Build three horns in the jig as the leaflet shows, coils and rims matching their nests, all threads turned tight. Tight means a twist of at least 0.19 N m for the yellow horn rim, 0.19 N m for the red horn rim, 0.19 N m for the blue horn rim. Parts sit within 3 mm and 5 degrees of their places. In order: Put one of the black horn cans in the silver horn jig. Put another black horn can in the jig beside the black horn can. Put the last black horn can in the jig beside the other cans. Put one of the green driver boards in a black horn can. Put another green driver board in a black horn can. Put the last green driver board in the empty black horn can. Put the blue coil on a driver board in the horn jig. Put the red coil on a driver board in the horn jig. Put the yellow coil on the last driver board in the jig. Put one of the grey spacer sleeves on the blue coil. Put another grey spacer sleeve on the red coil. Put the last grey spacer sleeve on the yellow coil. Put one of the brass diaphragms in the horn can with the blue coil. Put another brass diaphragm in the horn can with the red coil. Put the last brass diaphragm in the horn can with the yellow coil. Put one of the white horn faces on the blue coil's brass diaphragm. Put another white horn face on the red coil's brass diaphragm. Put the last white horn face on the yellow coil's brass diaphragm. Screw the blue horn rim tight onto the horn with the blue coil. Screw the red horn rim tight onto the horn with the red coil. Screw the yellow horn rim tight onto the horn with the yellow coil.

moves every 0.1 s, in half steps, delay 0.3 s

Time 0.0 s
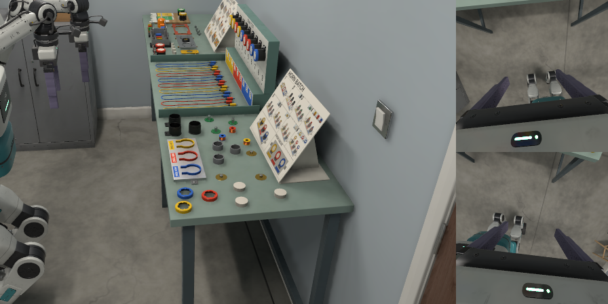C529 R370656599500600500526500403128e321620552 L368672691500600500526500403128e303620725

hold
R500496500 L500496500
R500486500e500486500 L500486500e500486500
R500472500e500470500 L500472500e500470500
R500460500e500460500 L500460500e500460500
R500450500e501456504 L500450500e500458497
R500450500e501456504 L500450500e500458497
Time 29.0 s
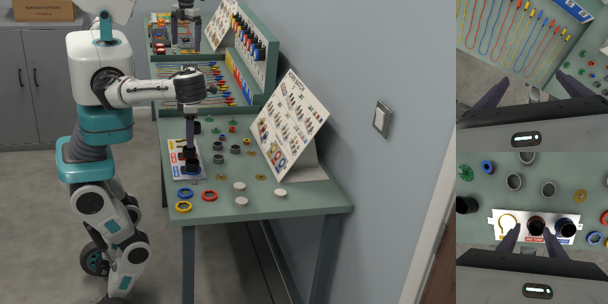C529 R472712642500600500508500400062e478628567 L458665766500600500575500434128e386609782

R503500603502560499500e514488605
R503502600502558499500e506492601
R504502598503556500500e500498593
R503502590503552500500e496502584
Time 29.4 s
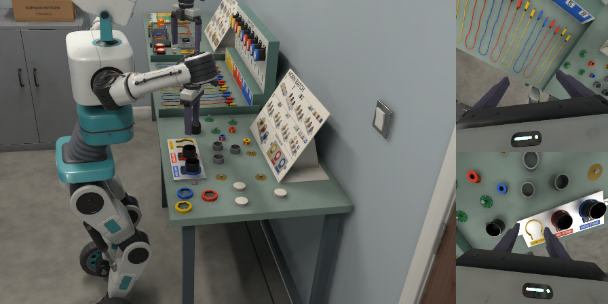C529 R473711664500600499465499406066e484622591 L458665766500600500575500434128e386609782

R501504574502542499500e493504570
R502508559502534499500e492504556
R503514543502524499500e495506539
R502516529502516499500e497506525
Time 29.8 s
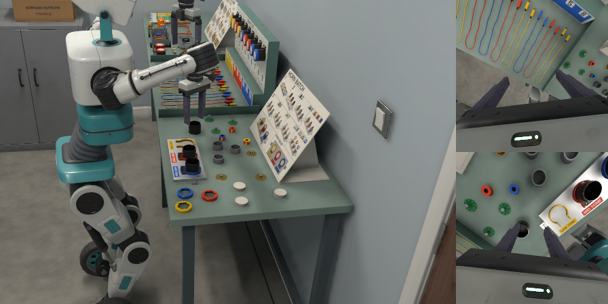C529 R473712685499600499431499428066e485621612 L458665766500600500575500434128e386609782

R501512514502508499500
R501508504
R500506500
hold
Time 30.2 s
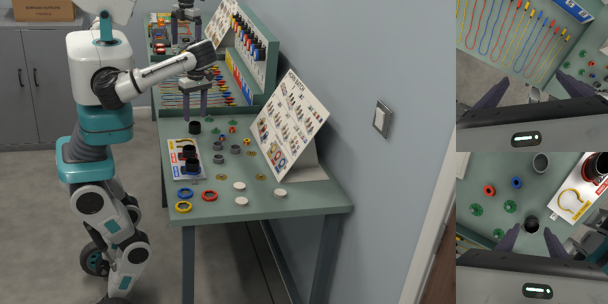C529 R474714693500600499419500441066e483623622 L458665766500600500575500434128e386609782

hold
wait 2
R500510500
R499520498
R499530498
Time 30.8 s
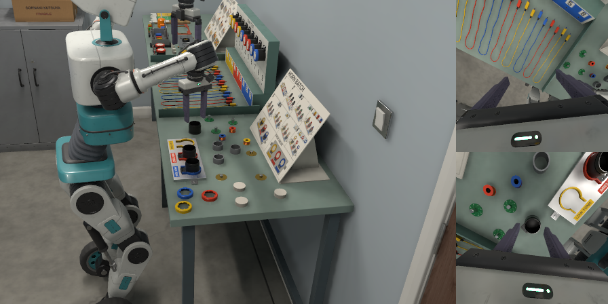C529 R474715693500600500419500441066e483623623 L458665766500600500575500434128e386609782

R500534500
R500532500
R500524500
R501516502
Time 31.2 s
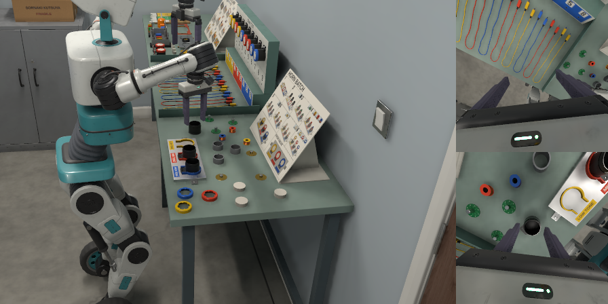C529 R474719693500600500419500441066e484625624 L458665766500600500575500434128e386609782

R500508500500500500460
R500504500500500500460
R500500500500500500460
R500500500
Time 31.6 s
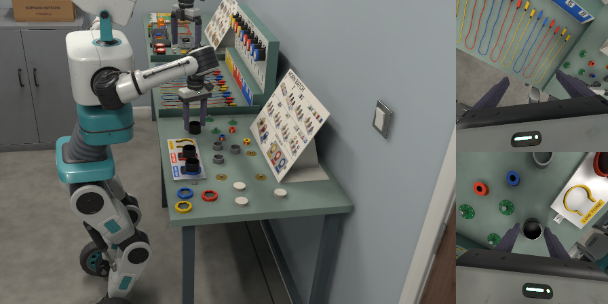C529 R474725693500600500419500441066e484628625 L458665766500600500575500434128e386609782

R500500500500500500460
R500500500500500500490
R500498500500500500490
R500486500500500500490
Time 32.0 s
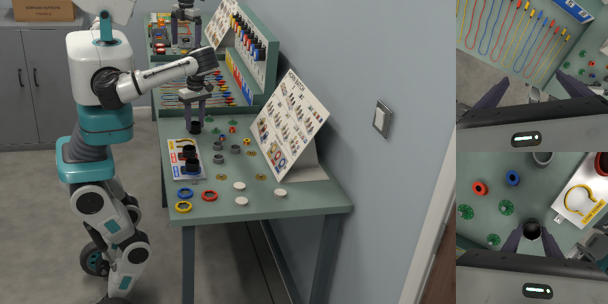C529 R474725693500600500419500441049e485628625 L458665766500600500575500434128e386609782

R499472496500496500500
R495464481500468500500
R493462460500438500500e503480455
R490474444500414500500e506486442
R488490438498400501500e511502439
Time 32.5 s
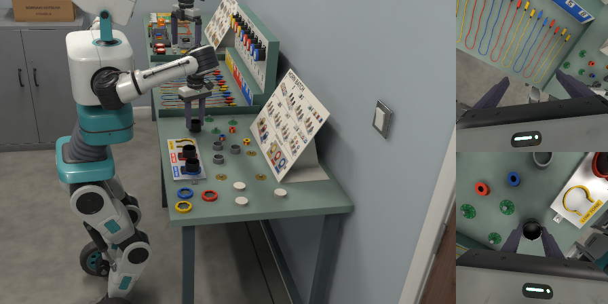C529 R474722693500600500420500440049e484627624 L458665766500600500575500434128e386609782

R489498436498394501500e511510439
R488500434498392501500e507510437
R487500437498398501500e504510442
R489500443498406501500e502508446
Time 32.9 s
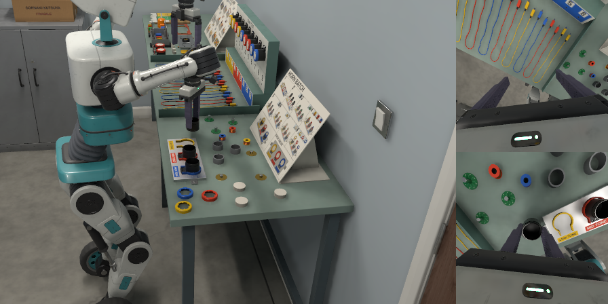C529 R472717682500600501468501405049e486625612 L458665766500600499575500434128e386609782

R491502452498420501500
R491504459499434498500
R494504469499450498500
R497506480500464500500
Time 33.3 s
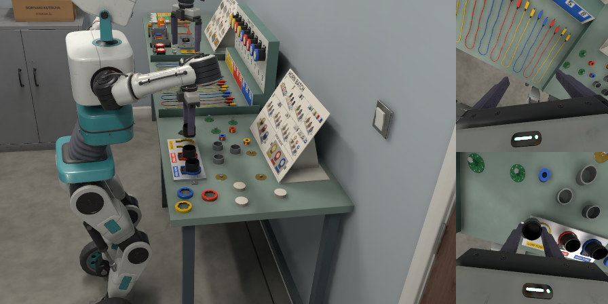C529 R469717668500600501543501410049e487627599 L458665766500600499575500434128e386609782

R498506487498478501500
R498506494498490501500
hold
R500502500
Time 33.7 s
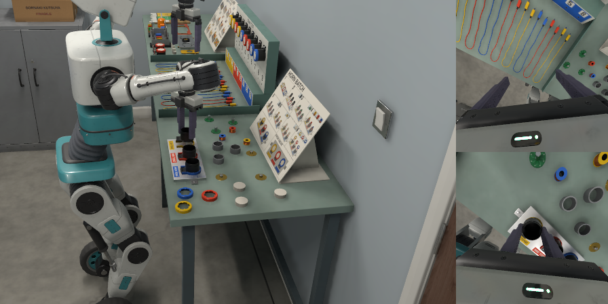C529 R468718661500600500575500433049e487629592 L458665766500600499575500434128e386609782

hold
hold
hold
R502500499
R500504497
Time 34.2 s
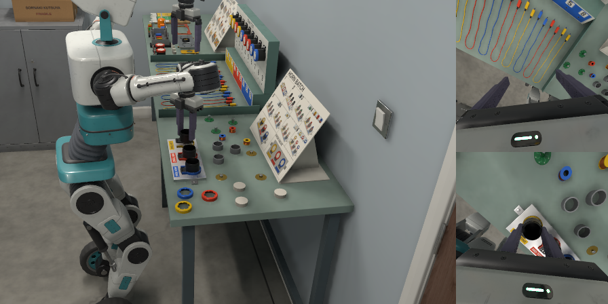C529 R467719661500600500577500437049e487630591 L458665766500600500575500434128e386609782

R499506496
R499508496
R499510498
R500510500
R501508502
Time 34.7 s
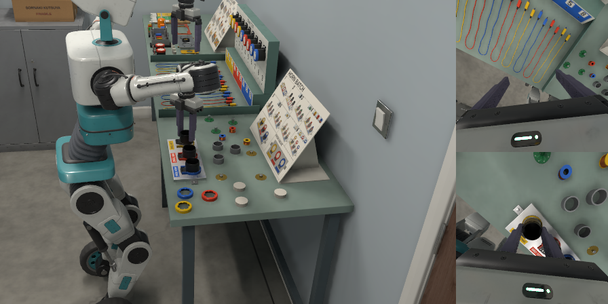C529 R467719660500600500577500437049e487630591 L458665766500600500575500434128e386609782

R500508500
R500506500502500499513
R500504500
hold
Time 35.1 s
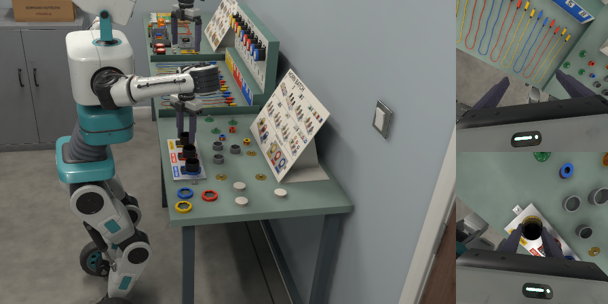C529 R467722660499600500577500437049e487631591 L458665766500600500575500434128e386609782

hold
hold
hold
hold
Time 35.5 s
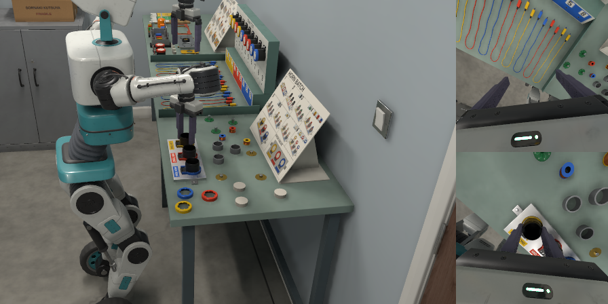C529 R467722660500600500577500437059e487632591 L458665766500600500575500434128e386609782

hold
R500486500
R500472503500502500500
R504456515500506500500e493472508
R511448532500510500470e493468523
R522462561500518500500e499478551
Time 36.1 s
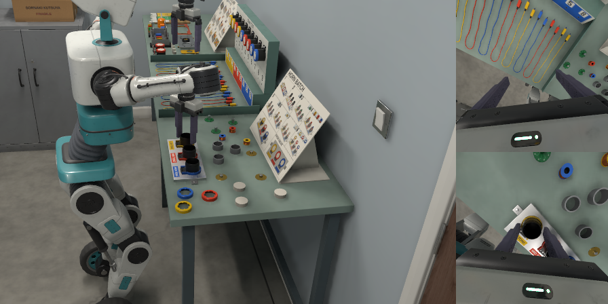C529 R468720660500600500577500437062e487631591 L458665766500600500575500434128e386609782

R527486585498526501500
R530498595498530501500
R531502597500532500500
R531502597502532499500
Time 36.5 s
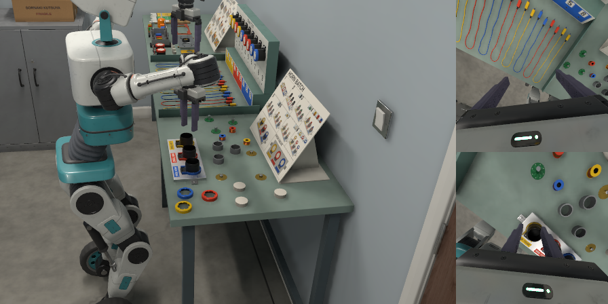C529 R471712670500600500570500429037e486626596 L458665766500600500575500434128e386609782

R531502597502532499500
R532502599502530499500e481510587
R532502599502530499500
R532502591503530498500
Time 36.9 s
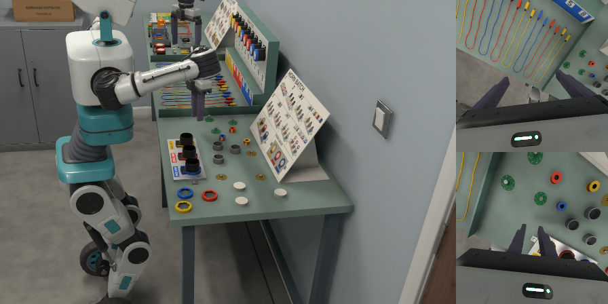C529 R477712691499600499551500414032e486628616 L458665766500600500575500434128e386609782

R527506582503526498500
R524512567500522497500
R517518552500516497500
R513524533502510499500
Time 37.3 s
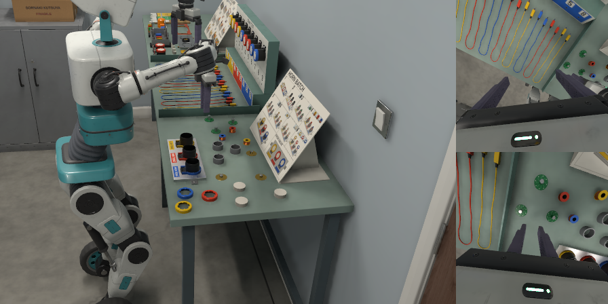C529 R484712711499600499531500405032e481631635 L458665766500600500575500434128e386609782

R509524518502506499500
R506518508
R502512503
hold
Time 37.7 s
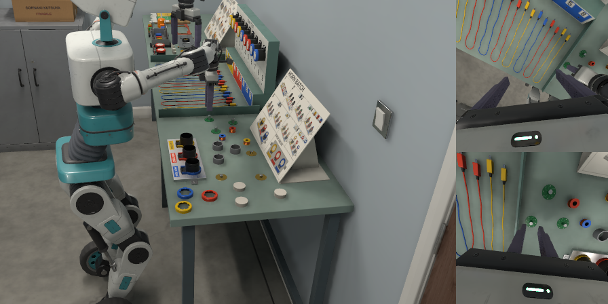C529 R487716721499600499520499402032e476637647 L458665766500600500575500434128e386609782

R500502500
hold
hold
hold
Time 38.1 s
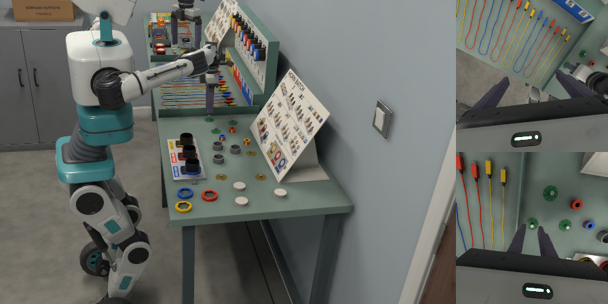C529 R487718722500600500520500402032e475639649 L458665766500600500575500434128e386609782

R500512500
R500524500
R498530501e498508501
R498528501
R500520500
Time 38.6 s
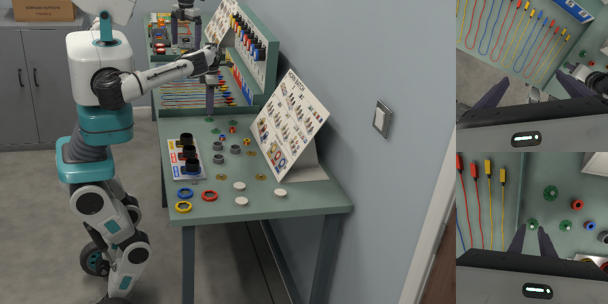C529 R487720722500600500520500402032e475640649 L458665766500600500575500434128e386609782

R501512502
hold
R500502500
R499500498500500500468
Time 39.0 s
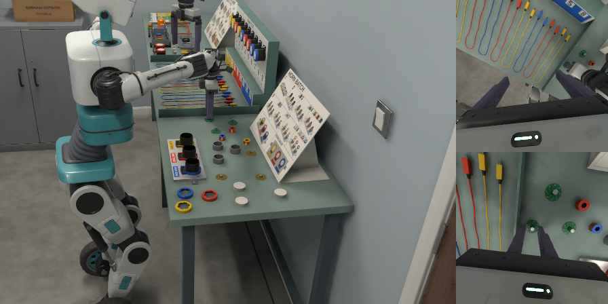C529 R487725722500600500520500402032e475642649 L458665766500600500575500434128e386609782

hold
hold
hold
hold
hold
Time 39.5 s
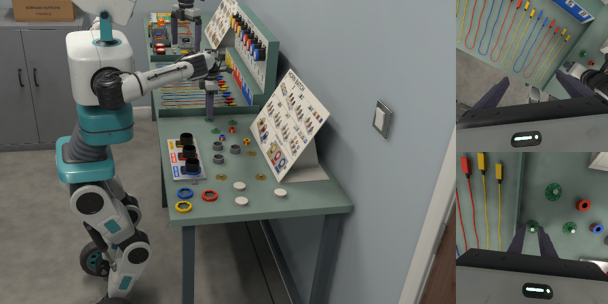C529 R487726722500600500520500402032e475643649 L458665766500600500575500434128e386609782

R500498500
R500486500
R500466500
R500438500
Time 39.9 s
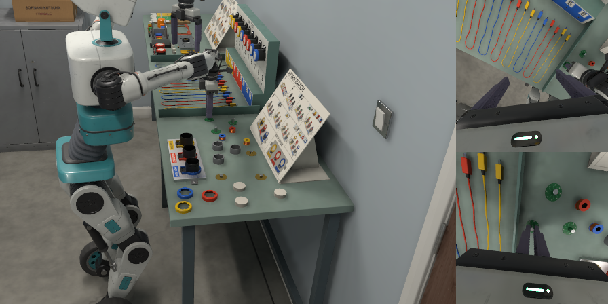C529 R487726722500600500520500402010e475643649 L458665766500600500575500434128e386609782

R501420492
R496440452e523452447
R491472412e539450410
R489492390
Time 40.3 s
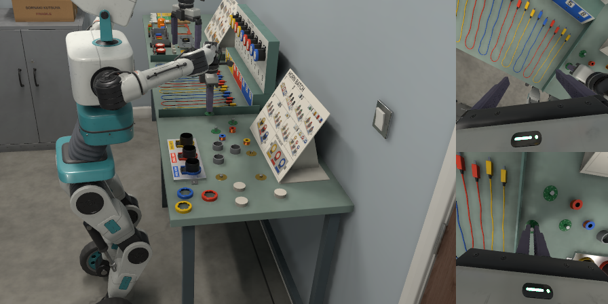C529 R487716722500600500520500402010e475639649 L458665766500600500575500434128e386609782

R487500387
R487502387
R488502388e516480395
R488502386e509484396
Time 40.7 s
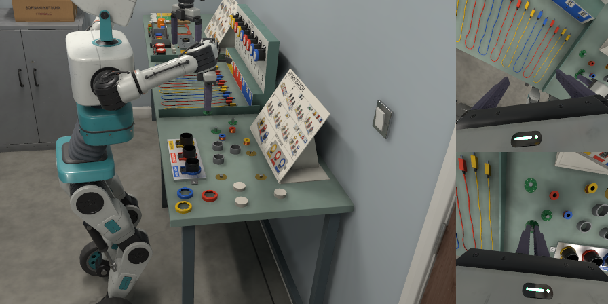C529 R486710703501600501520500402010e482629632 L458665766500600499575500434128e386609782

R488502386e502488393
R488502386e495492394
R488502388e487498394
R490502387e481504392
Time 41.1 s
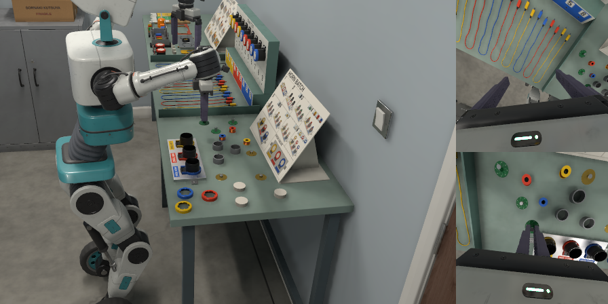C529 R483709679501600501520501402010e486625608 L458665766500600499575500434128e386609782

R488502386e471508389
R488502386e461512386
R488502388
R488502391
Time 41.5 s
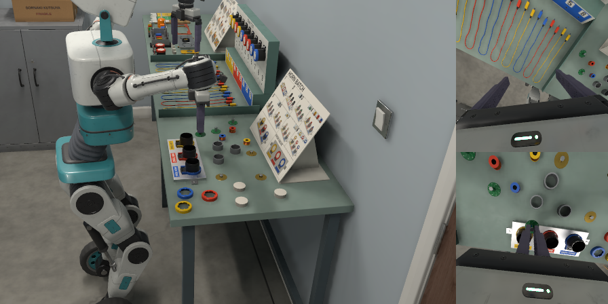C529 R481709655500600501520501402010e484624584 L458665766500600499575500434128e386609782

R489502396
R491502409
R494502426
R496504445
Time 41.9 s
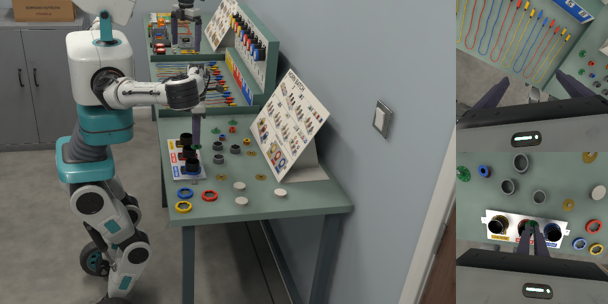C529 R478710631500600501520501402010e473629559 L458665766500600499575500434128e386609782

R495508461
R497508477
R499508488
hold
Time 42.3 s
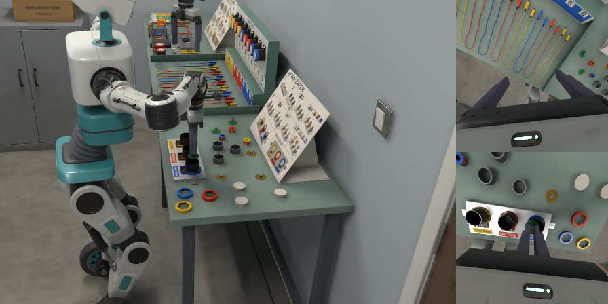C529 R477710616500600500520500402010e461637544 L458665766500600499575500434128e386609782

hold
hold
hold
hold
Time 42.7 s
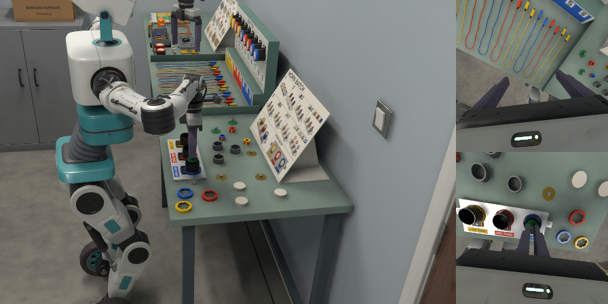C529 R477712614500600500520500402010e458639542 L458665766500600500575500434128e386609782

R500502500
R500506497
R500508497
R500510500
R500510500
R500510500
R500510500
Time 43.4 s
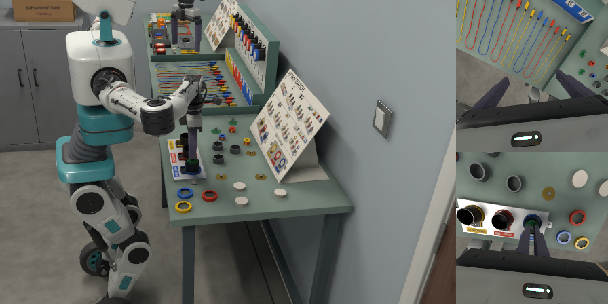C529 R477713614500600500520500402010e458640541 L458665766500600500575500434128e386609782

R500510500
R500510500
R500510500
R500510500
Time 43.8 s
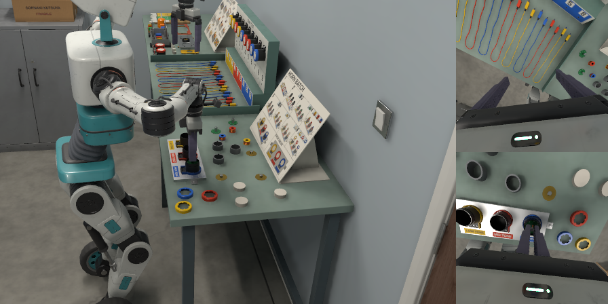C529 R477715614500600500520500402010e458640541 L458665766500600500575500434128e386609782

R500510500
R500510500
R500510500
R500510500e500494500
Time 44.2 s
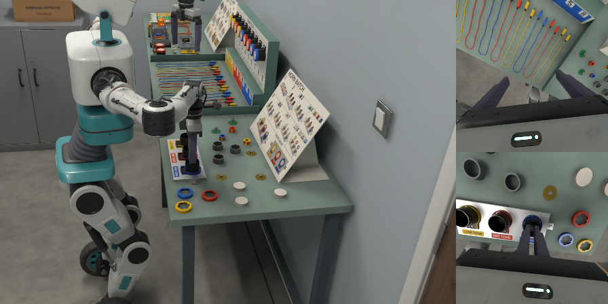C529 R477717614500600500520500402010e459641542 L458665766500600500575500434128e386609782

R500510500
R500510500
R500510500
R500508500502502499510
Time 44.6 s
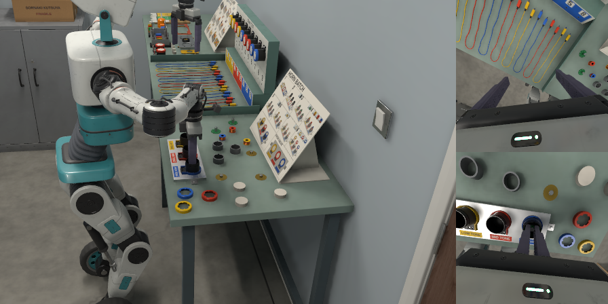C529 R477720614500600500520500402010e459641542 L458665766500600500575500434128e386609782

R500504500500502500503
R500500500500500500500
hold
hold
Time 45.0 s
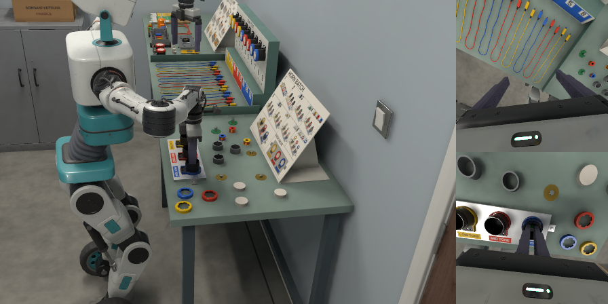C529 R477722614500600500519500402010e459641542 L458665766500600500575500434128e386609782

hold
hold
R500490500
R500480500
R500476500
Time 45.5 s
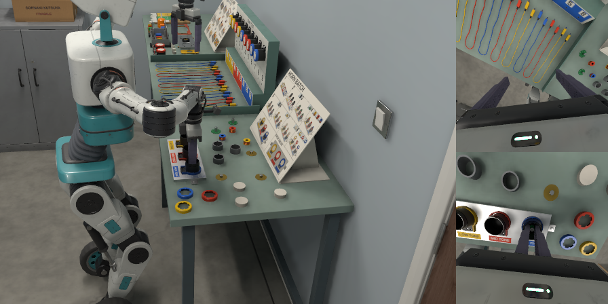C529 R477721614500600500519500402013e459641542 L458665766500600500575500434128e386609782

R500474503
R504470515
R508470534500500500519
R516482564
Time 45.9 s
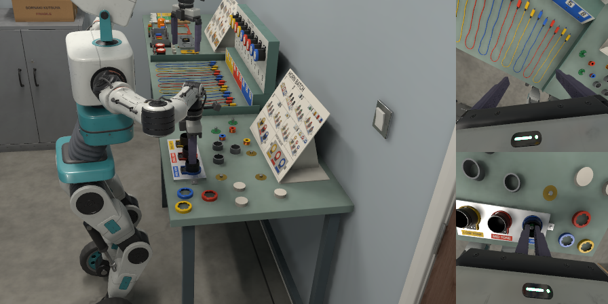C529 R477717614500600500519500402013e458641541 L458665766500600500575500434128e386609782

R522492591
R524500605e575452606
R524500607
R524500607
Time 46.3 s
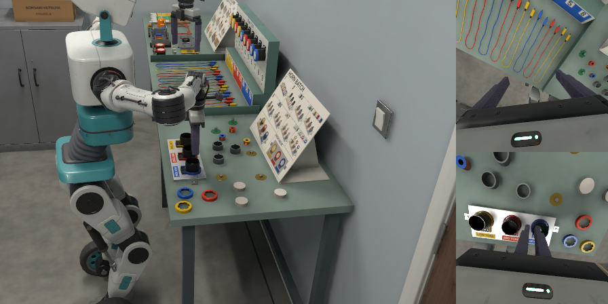C529 R479712624500600500519500402025e465635548 L458665766500600500575500434128e386609782

R524502607
R524502607
R524500607e526494603
R527500608e519498604
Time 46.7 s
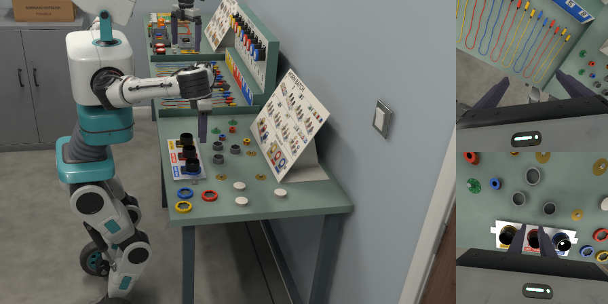C529 R484712647500600499519499402032e480627572 L458665766500600500575500434128e386609782

R527500605e512506602
R526502603e507512598
R524502597e500514593
R520508583e496516578
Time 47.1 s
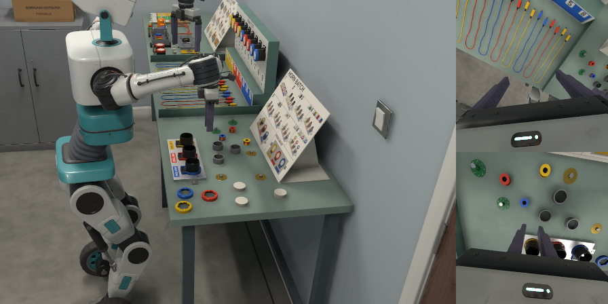C529 R489712671500600499519499402032e486626596 L458665766500600500575500434128e386609782

R517514565e494520562
R515520544e496520541
R509524526e498516524
R506518511
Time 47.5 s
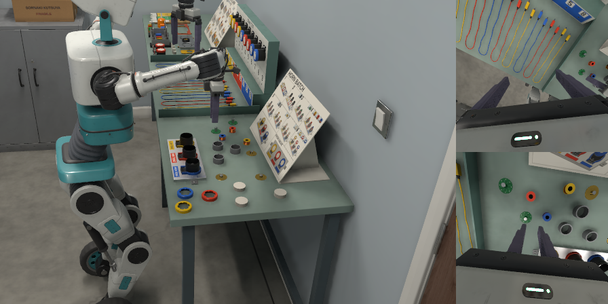C529 R494714691500600499519499402032e487629616 L458665766500600500575500434128e386609782

R502512503
hold
hold
hold
